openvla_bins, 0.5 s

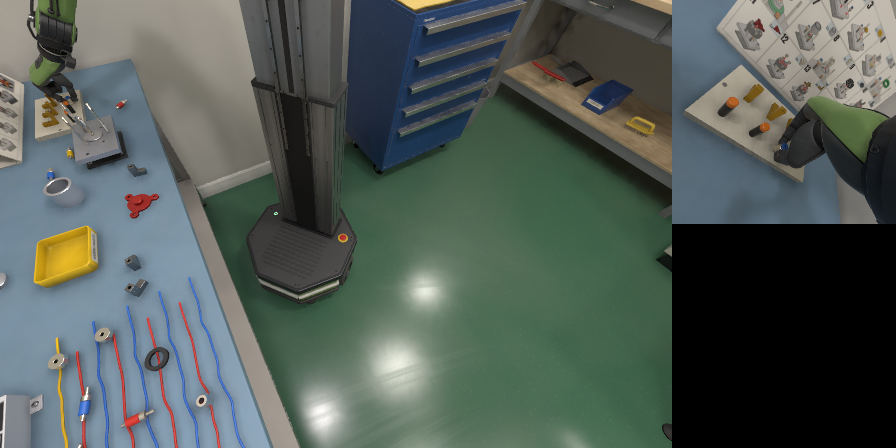R -836 -391 874, -13 34 93, -90 35 -25, 2, tips 15 34 125, 16 58 126, 7 43 74, -10 40 66. Base. Camera 1417, 2 -55 -83

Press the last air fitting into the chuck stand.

128 128 128 128 128 128 0 129 137 124 130 120 124 128 128 125 128 128 125 128 128 128
